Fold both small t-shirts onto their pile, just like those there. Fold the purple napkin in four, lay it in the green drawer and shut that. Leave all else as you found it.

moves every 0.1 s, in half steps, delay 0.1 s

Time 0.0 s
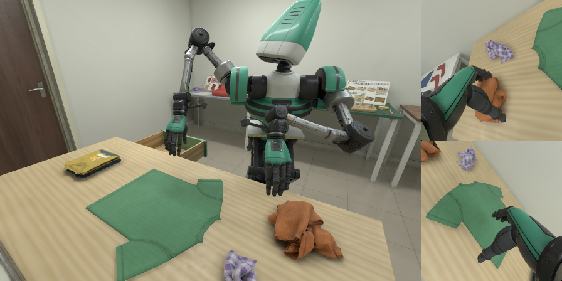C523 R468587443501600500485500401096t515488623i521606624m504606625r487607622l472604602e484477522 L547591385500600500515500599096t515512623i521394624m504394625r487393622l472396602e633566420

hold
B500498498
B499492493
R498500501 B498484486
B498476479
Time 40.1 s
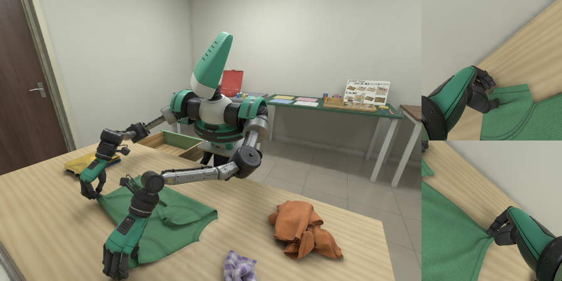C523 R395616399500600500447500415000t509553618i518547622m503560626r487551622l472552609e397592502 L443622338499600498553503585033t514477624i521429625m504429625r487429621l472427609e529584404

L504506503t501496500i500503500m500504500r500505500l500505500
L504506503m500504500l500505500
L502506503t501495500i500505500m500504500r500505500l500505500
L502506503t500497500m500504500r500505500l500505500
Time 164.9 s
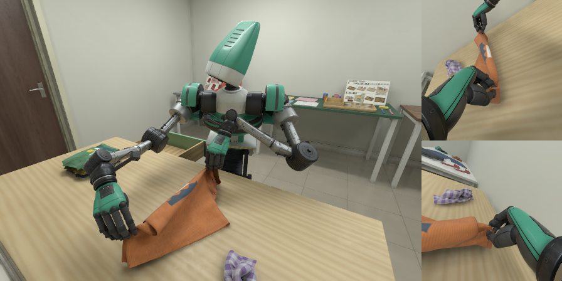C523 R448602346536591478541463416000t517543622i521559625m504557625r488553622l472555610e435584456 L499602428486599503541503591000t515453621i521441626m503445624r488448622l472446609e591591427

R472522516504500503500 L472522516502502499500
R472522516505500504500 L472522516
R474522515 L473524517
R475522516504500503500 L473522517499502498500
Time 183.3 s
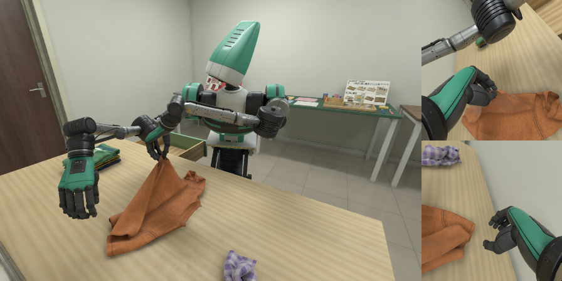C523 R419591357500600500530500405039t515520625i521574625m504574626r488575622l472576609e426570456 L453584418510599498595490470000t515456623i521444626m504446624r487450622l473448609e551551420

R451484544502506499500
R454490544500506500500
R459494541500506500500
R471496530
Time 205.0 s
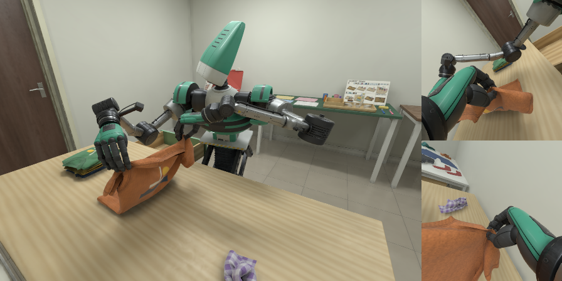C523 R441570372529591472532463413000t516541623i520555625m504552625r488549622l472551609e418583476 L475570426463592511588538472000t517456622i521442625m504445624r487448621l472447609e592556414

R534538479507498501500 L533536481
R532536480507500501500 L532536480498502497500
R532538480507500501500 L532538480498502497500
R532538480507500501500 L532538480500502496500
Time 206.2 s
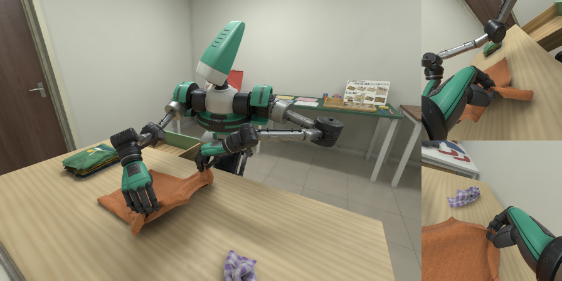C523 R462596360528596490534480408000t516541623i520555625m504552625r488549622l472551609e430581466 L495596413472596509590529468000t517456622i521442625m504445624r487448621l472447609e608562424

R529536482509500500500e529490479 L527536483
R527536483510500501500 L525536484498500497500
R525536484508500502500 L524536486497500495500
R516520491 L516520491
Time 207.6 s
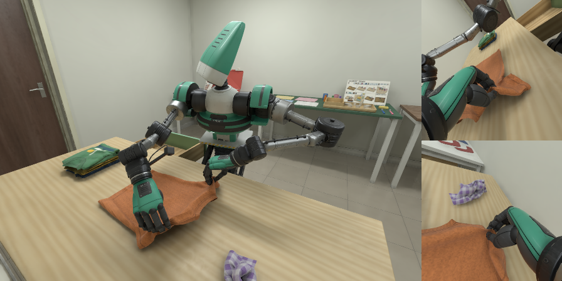C523 R469606355527596498534488407000t516541623i520555625m504552625r488549622l472551609e439578460 L503606409477597508591524467000t517456622i521442625m504445624r487448621l472447609e611564427

R517518490 L517518490
R517522490 L516522491
R516526491 L514526492
R511528491e506492494 L514528492
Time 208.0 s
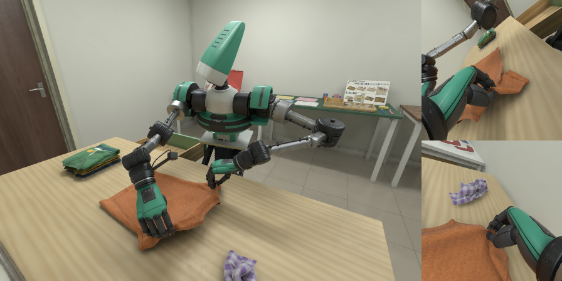C523 R472610353527596498534488407000t516541623i520555625m504552625r488549622l472551609e442577459 L506609407477597508591525467000t517456622i521442625m504445624r487448621l472447609e613564428

R509528492e502488495 L512530493
R506526494e503492496 L509530495
R507526496e505496497 L505526497
R503522498e503498498 L502522499
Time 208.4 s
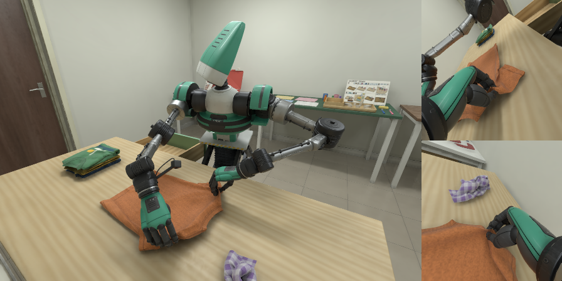C523 R474616351527596498534488407000t516541623i520555625m504552625r488549622l472551609e444575458 L508616405477597508591524467000t517456622i521442625m504445624r487448621l472447609e613566429

hold
R500502500 L500502500
hold
hold
hold
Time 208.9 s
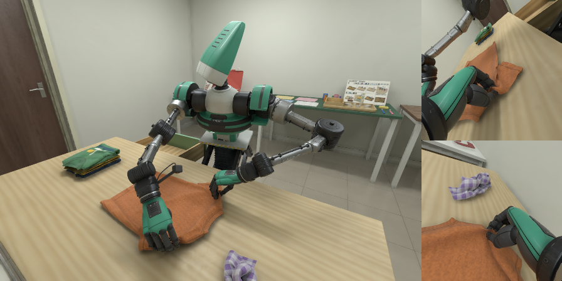C523 R475619351527596498534488407000t516541623i520555625m504552625r488549622l472551609e444575458 L509619405477597508591524467000t517456622i521442625m504445624r487448621l472447609e613567429

R500498500 L503498501
R501498497t501510496i500493497m500498498r499502500l500502500 L504498500t500493497i499508497m500501499r500498500l500498500
R503496496t500498500i500502500m500506500r499510500l501506500 L503498498t499505501i500500499m500495500r500492500l500495500
R503496498t499495501i500503500r500510500l500508500e498488497 L503498498t499509503i500499500m500495501r500492500l500493500
R503498498t499488502i500509501m500511501r501508499l500510500e495488496 L503498498t499516503i500492501m500490501r500489500l500491500
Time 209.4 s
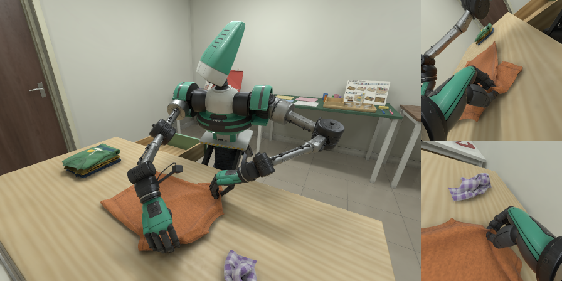C523 R475619350527596498534488407001t516540623i521557625m504555625r487555622l473555609e445574457 L509619405477597508591524467001t516458622i521442625m504443624r487443621l472443609e613567429

R501498497t499492502i500505501m500505501r500504500e498490497 L504498500t499509502i500496501m500496501r500496500
Rt500491501i500507500m500507500r500508500l500508500 L504498500t500509500i500493500m500494500r500493500l501492500
R501494497t500490500i500509500m500510500r500510500l500510500 L503496498t500510500i500491500m500491500r500491500l501491500
R502486499i500509500r500510500l500510500 L503490498t500508500m500492500r500491500l500491500
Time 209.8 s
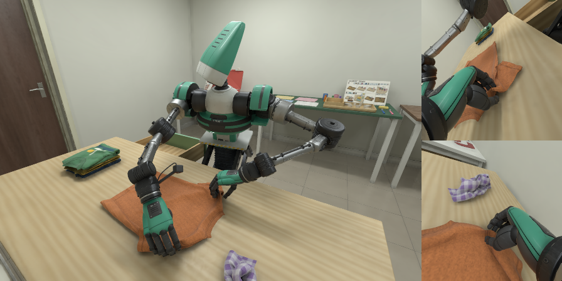C523 R476618350527596498534488407021t515529625i521564625m504565625r487564621l472566609e444572457 L510618404477597508591524467022t515472625i521434625m504435625r487434621l473433610e614566430

R502474499r500507500l500507500e488486500 L503480498
R498468501e486484499 L502474499
R500464500 L502472499l500499500
R500466500 L504472500
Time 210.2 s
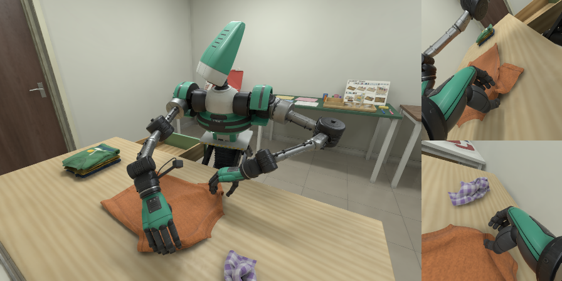C523 R476613350527596498534488407035t515522624i521572626m504572626r488573621l472574609e443570456 L511614404477597508591524467035t515478625i521428626m504428625r487427621l472426610e615565430

R501468502500502500500 L504474500
R496474505502508503500 L503474498502498499500
R490478506502514508500 L501476497502494499500
R479476512502516508500 L499480498501488497500
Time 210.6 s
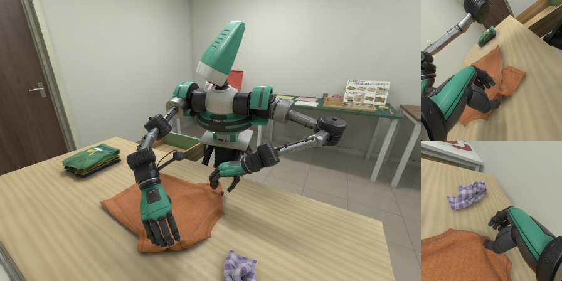C523 R475607350525597497531490405035t515522624i521572626m504572626r488573621l472574609e440568457 L512609403477597508592524468036t515478625i521428626m504428625r487427621l473426610e615563430

R471476518503516510500 L499480498500482496500
R459478525503518510500 L499480494501480493500
R450480530505518509500 L497480490501478493500
R442482535506520510500 L493482488502478495500
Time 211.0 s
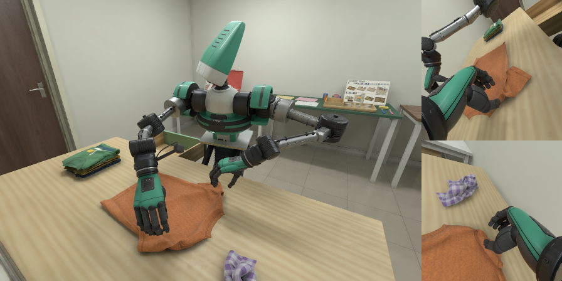C523 R467602355517598496518493402035t515522624i521572626m504572626r488573621l472574609e432568460 L511604402480598506596521481036t515478625i521428626m504428625r487427621l473426610e617561431

R436482538504520511500 L492482486500478496500
R433484540504520511500 L491482484499478494500
R431486541506520510500 L489482481501476493500
R431490541506518510500 L487482477501476493500
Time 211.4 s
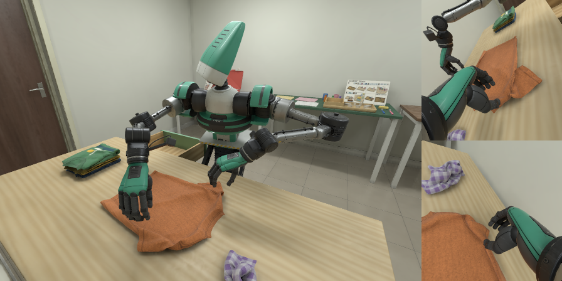C523 R453599363509600497503497400035t515522624i521572626m504572626r488573621l472574609e420567467 L510601399484599503599516498036t515478625i521428626m504428625r487427621l473426610e617560431

R433492540504518511500 L486484476501478493500e487490485
R438494537503520510500 L485486474501478493500
R443496534504518507500 L483486470499478494500
R448498534505516504500 L482488469499478494500
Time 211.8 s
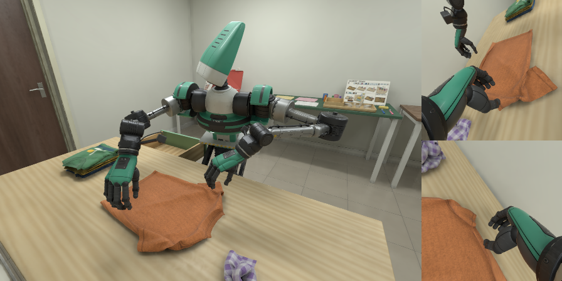C523 R439598371501600499489499401035t515522624i521572626m504572626r488573621l472574609e412567474 L507597393489599502598511515036t515478625i521428626m504428625r487427621l473426610e614558427

R452500534503516501500 L481490470502478495500
R455502534500514500500e471496535 L480490468502478495500
R455502534500514500500 L480490468499480494500
R457500533500514500500 L480492468499480494500
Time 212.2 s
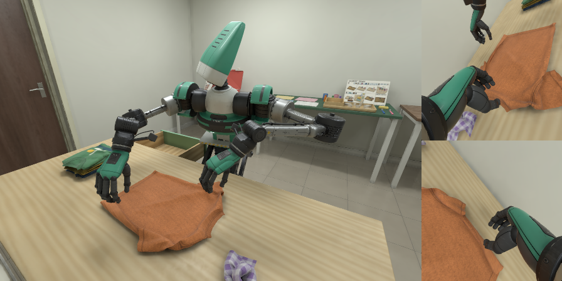C523 R428598379500600499477499403035t515522624i521572626m504572626r488573621l472574609e406567481 L503595386493600501595507531036t515478625i521428626m504428625r487427621l473426610e608558423

R461500533502514499500 L480494468499480494500
R465500531503512501500 L480496468500482496500
R467502530501510502500 L481496470500484496500
R467502528500510500500 L482496471500486496500
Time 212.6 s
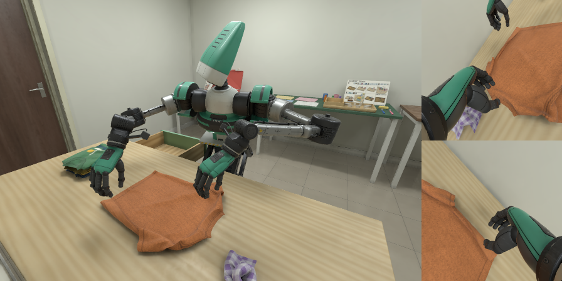C523 R420598385500600500468500405035t515522624i521572626m504572626r488573621l472574609e401567488 L498594379496600500590503544036t515478625i521428626m504428625r487427621l473426610e601558418

R471502526500510500500 L483498473500486496500
R476502523500510500500 L484498475498488497500
R480502521500508500500 L487498477498490497500
R486500512 L493498488499492498500
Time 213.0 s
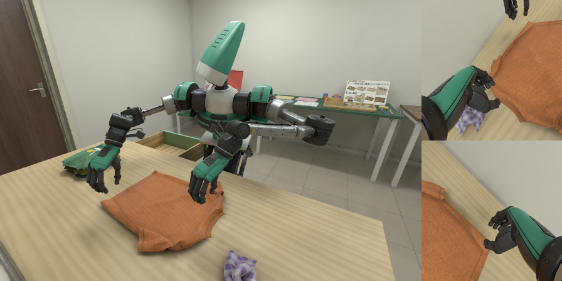C523 R414599391500600499461499408035t515522624i521572626m504572626r488573621l472574609e398567494 L495594373500600500585500553036t515478625i521428626m504428625r487427621l473426610e595557415

hold
L500500500
hold
B500500499
B500498489
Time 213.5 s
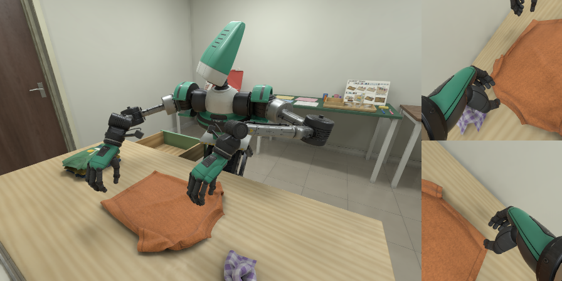C523 R413599392500600500460500408035t515522624i521572626m504572626r488573621l472574609e397567495 L494594372500600500583500555036t515478625i521428626m504428625r487427621l473426610e593557414

B501495472
B501493457
B501492451
B501492456
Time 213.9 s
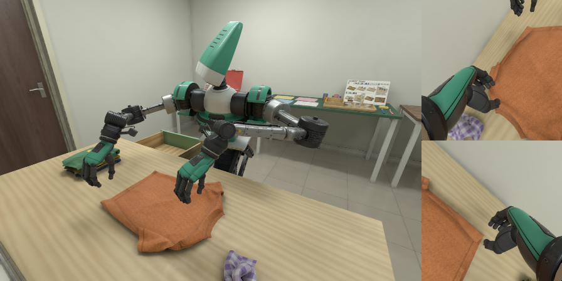C523 R402599400500600500453500412035t515522624i521572626m504572626r488573621l472574609e394567505 L482594374500600500587500549036t515478625i521428626m504428625r487427621l473426610e583557410

R503498501 B501495470
B501498487
hold
hold
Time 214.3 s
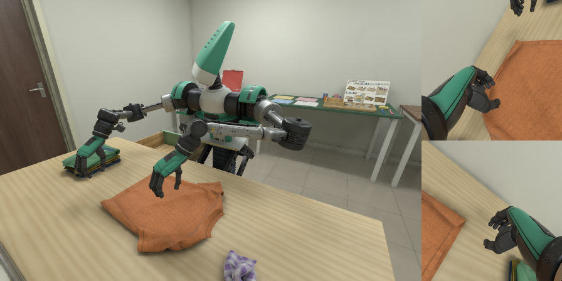C523 R388599413500600499445500416035t515522624i521572626m504572626r488573621l472574609e391567517 L466594380500600500592500540036t515478625i521428626m504428625r487427621l473426610e570557405

hold
hold
hold
hold
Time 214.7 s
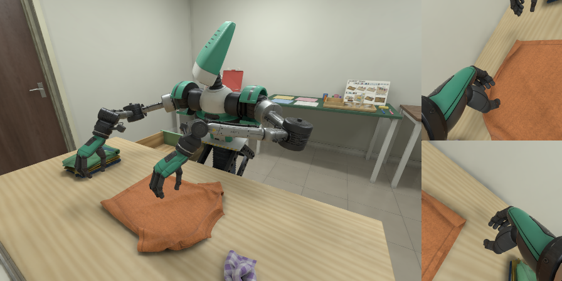C523 R389599413500600500445500416035t515522624i521572626m504572626r488573621l472574609e391567517 L466594379500600500592500540036t515478625i521428626m504428625r487427621l473426610e570557405

R506504494 L497504490500498500500
R508508489i500499500r500499500 L492510482
R510512485 L488514475500496500500
R513512481m500499500l500499500 L487516468500494500500
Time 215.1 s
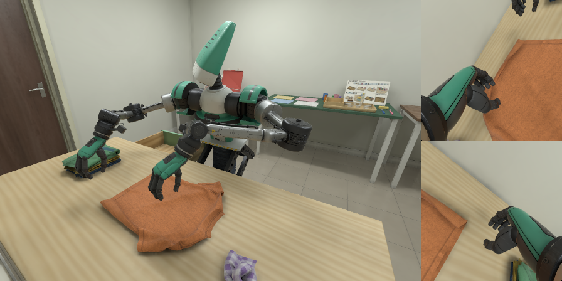C523 R390600411500600500445500416035t515522624i521572626m504572626r488573621l472574609e391568516 L465595377500600500591500541036t515478625i521428626m504428625r487427621l473426610e569558405

R514514481500498500500 L486516467500494500500
R516514480t500501500 L486518462500494500500
R515516478 L485520460498494501500
R517518477i500499500m500499500r500499500 L482520460498494501500
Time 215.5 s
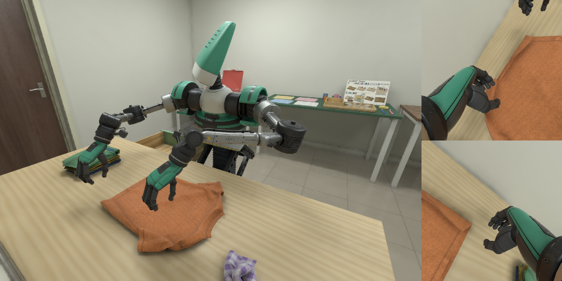C523 R393603407500600500446500416035t515522624i521571626m504571626r488572621l472574609e393569512 L462599370500600501589499545036t515478625i521428626m504428625r487427621l473426610e564559404

R517518477 L482520460498494501500
R517518477i500499500r500499500l500499500 L482520460500492500500
R517516477500498500500t500501500m500499500 L485520460500492500500
R516516480 L486518462498494501500
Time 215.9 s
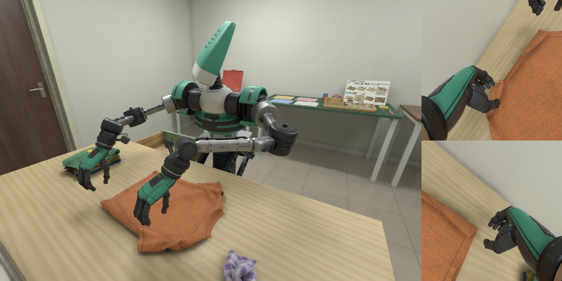C523 R396607402500600500446500416033t515523624i521570626m504570626r488571621l472573609e396571507 L458604361500600501587499549036t515478625i521428626m504428625r487427621l473426610e557561403

R516514480 L485516465498494501500
R515514482i500499500r500499500 L485514469e470498501
R512512484t500501500 L487512473498496501500
R509508488 L492510477498496501500
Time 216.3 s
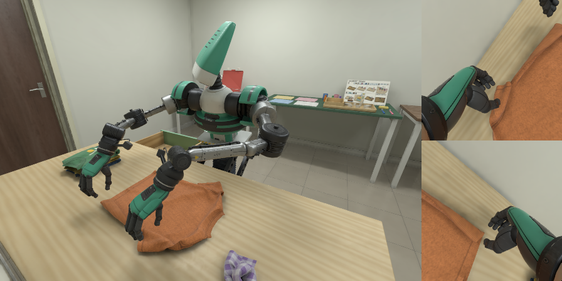C523 R400610397500600500447500415032t515523624i521570626m504570625r488571621l472573609e398572503 L455608353500600501585499553036t515478625i521428626m504428625r487427621l473426610e551562404

R505504493 L496508489
hold
hold
hold
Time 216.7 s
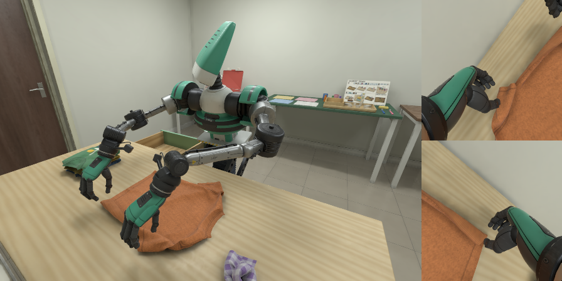C523 R400612395500600500447500415031t515524624i521569626m504570625r488570621l472573609e399573501 L454609350500600500584500554036t515478625i521428626m504428625r487427621l473426610e548562404

hold
hold
R502504499t500496500i500505500m500504500r500505500l500504500 L496504497501498497500i500501500m500501500r500501500
R503508498t500498500i500503500m500502500r500503500l500502500 L493510495t500498500i500502500r500502500l500502500
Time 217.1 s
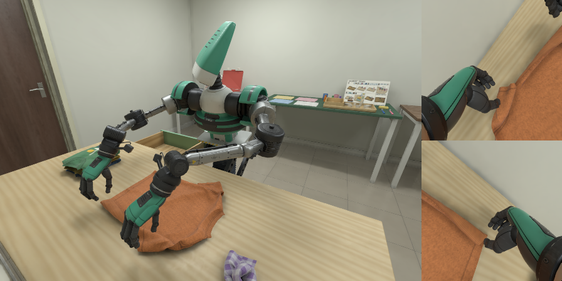C523 R401612395500600500447500415031t515524624i521569626m504570626r488570621l472573609e399573501 L454609350500600500584500554036t515478625i521428626m504428625r487427621l473426610e548562404

R503512498t500493500i500507500m500507500r500507500l501507500 L490516494501500497500m500502500r500502500
R503514498t500498500i500501500m500502500r500501500l501501500 L490520494503500496500t500497500i500503500m500503500r500502500
R503514498t500493500i500506500m500506500r500506500l500506500 L490520494503500496500t500495499i500504499m500502499r500502500l500502500
R503516498t500490500i500510500m500510500r500510500l500509500 L493520495503500496500t500499500i500501500m500501500
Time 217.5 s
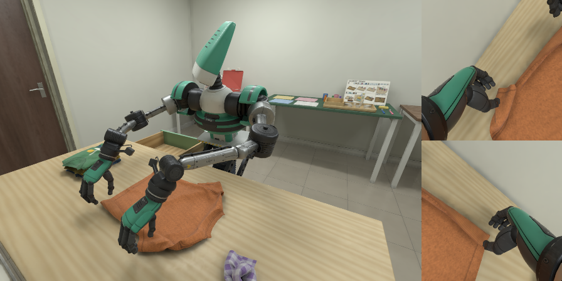C523 R401615395500600500447500415042t515519624i521575626m504575626r488576621l473578609e400574501 L451613349503600502584497555030t515476625i521431626m504431625r487429621l472428610e543563405

R502516499t500489500i500511500m500511500r500511500 L496522497
R500518500 L497524499t500501500
R500516500l500503500 L499522498
R501516502 L500522500
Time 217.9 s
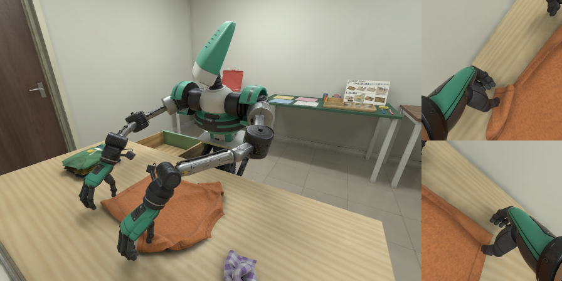C523 R402618395500600500447500415064t515508624i521586626m504586626r488587621l473587609e400575501 L451618348504600503584495555029t515475624i521431626m504431625r487431621l472429610e540565405

R499512503 L500518500
R498510501 L500514500
L500508500
R502502499
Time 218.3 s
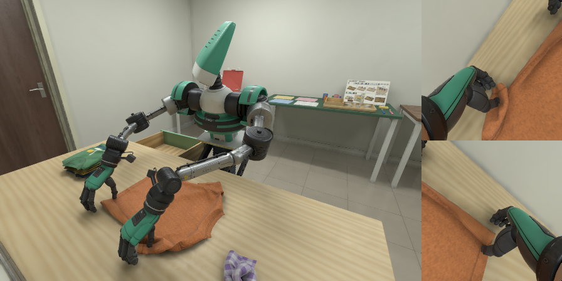C523 R401621395500600500447500415065t515507624i521586626m504587626r488587621l472589609e401576501 L450622348504600503584495555029t515475624i521431626m504431625r487431621l472429610e539566406

hold
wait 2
R499500498t500503500i500499500m500497500r500497500l500497500 Lt500497500i500502500m500502500r500502500l500502500
R498500497t501504500i500500499m500499500r500495500l500494500 L504506503t501496499i500503499r500507500l500506500
R497500495t501509500i500497500m500498500r500495500 Lt501490498i500506499m500503499l500506500
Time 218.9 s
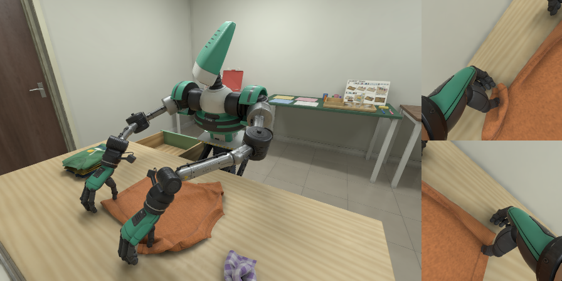C523 R402621395500600500447500415064t515508624i521586626m504586626r488586621l472588609e401577501 L450622348504600503584495555029t515475624i521431626m504432625r487431621l472429610e539566406

R497500495t500504500i500497500m500495500r500496500 Lt501489498i500506499m500503499r500505500l500505500
R497500495t500504500i500495500r500496500l500497500e498492497 L503504501t502486496i500507498m500504498
R498498497t500503500i500495500m500495500r500495500l500495500 L504504503t501488497i500506498m500504499r500502500l500502500
R496498497t500504500i500495500m500495500r500495500l500495500 Li500505499r500502500
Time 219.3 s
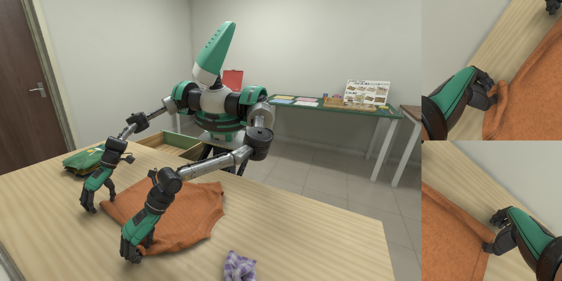C523 R401621394500600500447500415053t515514624i521582625m504581626r488580621l472583609e401576500 L451622348504600503584495555012t515464622i521439624m504436624r487438621l472436610e539567406

R498500497t500504500i500495500m500494500r500495500l500495500 Lm500502500l500502500
R497500495t500504500i500495500m500494500r500496500l500496500 L503502501t501496499i500503500m500502500r500502500l500502500
R497500495t500504500i500495500m500494500r500495500l500495500 L504502503t501496499i500504499m500503500r500503500l500503500
R498500497t500504500i500495500m500495500r500495500l500496500 Lt501495499
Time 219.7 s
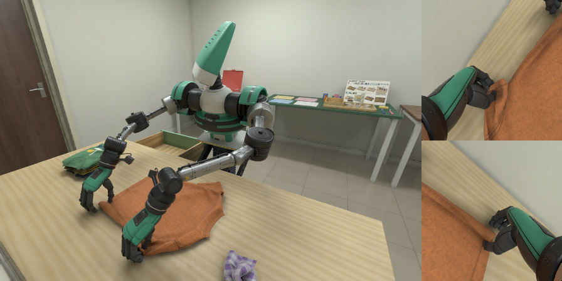C523 R400621393500600500447500415042t515519624i521576625m504574626r488574621l472576609e401575499 L451622349504600503584495555002t516458620i521443624m504439624r487440621l472438610e540567406

R498500497t500504500i500495500m500494500r500495500l500495500 L503502501i500505499m500503500r500502500l500502500
R497500495t500504500i500495500r500496500l500496500 L503502501t501495499r500502500l500502500
R497500495t500505500i500495500m500494500r500496500l500495500 Lt501495498i499506498m500503499r500502500
R498498497t500505500i500495500r500496500l500496500 Lt501494498i499507498r500502500l501502500
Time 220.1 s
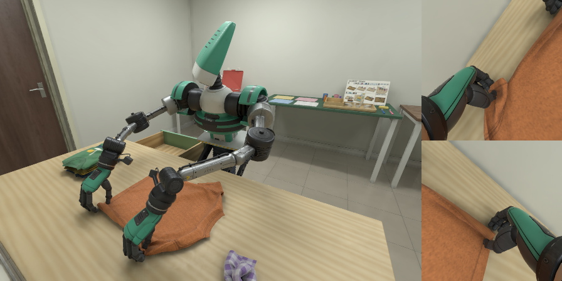C523 R400621392500600500447500415030t515523625i521569625m504567626r488568621l472570609e402575498 L452622349504600503583495555000t516457621i521443624m504441624r487443621l472441610e541567406

R498498497t499505500i500495500m500494500r500496500l500495500
R497500495t499505500i500495500r500496500l500496500
R497500495t500505500i500494500m500495500r500496500l501495500 L503504501t501493498m501502500r500501500l500501500
R497500495t500505500i500494500r500495500l501495500 Li500507498
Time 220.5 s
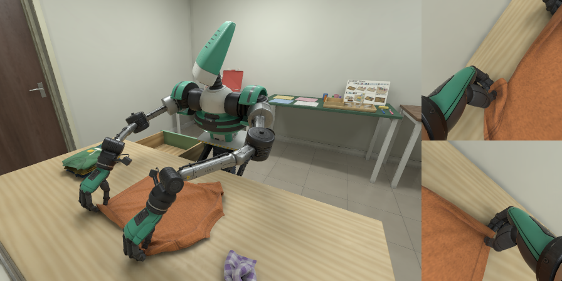C523 R399621391500600500447500415018t515529625i521563626m504561626r488563621l472564609e402575497 L452622349504600503584495555000t516457621i521443624m504442624r487445621l473443610e541567406

Rt500506500 Lm500503500
R499500498t500505499i500497499m500497499r500494500l500495500 Lt501492497i500508497m500503499r500501500l500501500
Rt501512496i500494498m500495498r500492500l500493500 L501504502m500503499
Rt502517494i500491497m500493498 Li499509497m500503499r500501500l500501500
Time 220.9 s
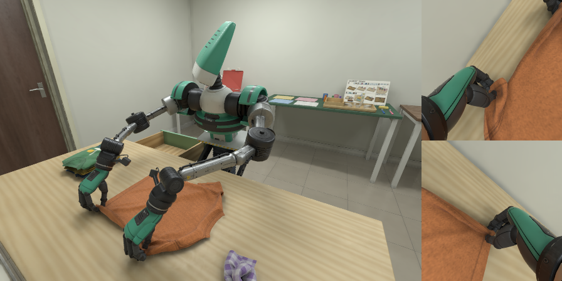C523 R399621390500600500447500415008t515535625i521557625m504557626r488557621l473559609e403575497 L452622349504600503583496555000t516457622i521443625m504443624r487446622l473444610e541567406

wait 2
Rt501513495i499492497r500499500l500499500 Lr500501500
Rm501496498r500499500 Lt501491497l500501500
Rl500499500
Ri500491497r500499500
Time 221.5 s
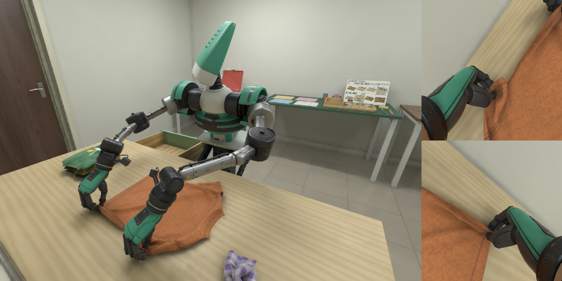C523 R399621390500600500447500415000t516540623i521555625m504554625r488550621l473552609e403575497 L452622349504600503584496555000t516457622i521443625m504444624r487448622l472446610e541567406

Lm500503499
hold
R499498498t501513495l500499500 L502502499
R499496498 L503492498500498500500
R502492499 L505480497498494501500i500510497
R503488501 L505468497499492503500
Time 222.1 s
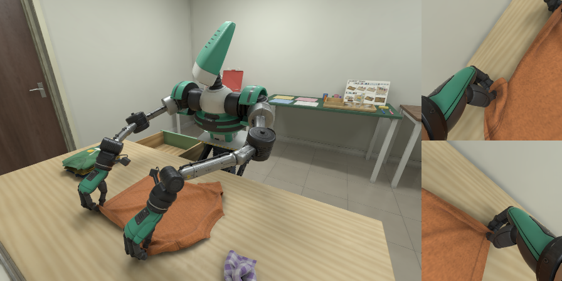C523 R399621390500600500447500415000t516540623i522555625m504553625r488549621l472551609e403575497 L452621349504600503583495556000t516457622i521443625m504444624r487448621l472446610e542567405

R503486501 L508462498499492503500t501490496r500501500e517480493
R502486503 L510460497497492504500m500503499l500501500e519480494
R502486503 L510460497497492502500e518482495
R502486503 L510458497497490502500
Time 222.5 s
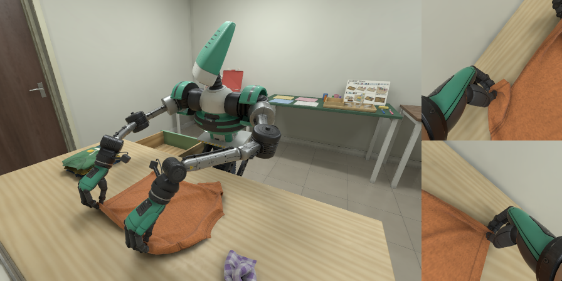C523 R399618390500600500447500415000t516540623i522555625m505553625r488549621l473551609e402574497 L454613348501600501579498561000t516457622i521443625m504445624r487449622l472446610e545563404

R503486505 L511458499497488504500
R504484507499500503500m500496498 L517454506497484504500
R506484510497500504500 L523454517497484504500
R508484514495500503500 L529458527497482504500
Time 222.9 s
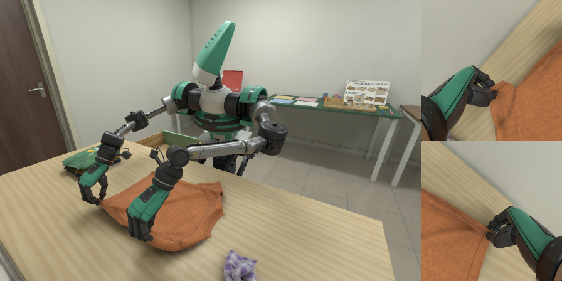C523 R400615391499600499447499415000t516540623i522555625m504553625r488549621l473551609e401573498 L456605348499600499574501568000t516457622i521443625m504445624r487449621l472447610e550560403

R509486516495498503500 L533462534497482504500
R509488516495498503500 L533470539495484503500
R507490517493498504500 L532478541493484504500
R508490518491498505500 L533486546494484506500i499510497e547492506
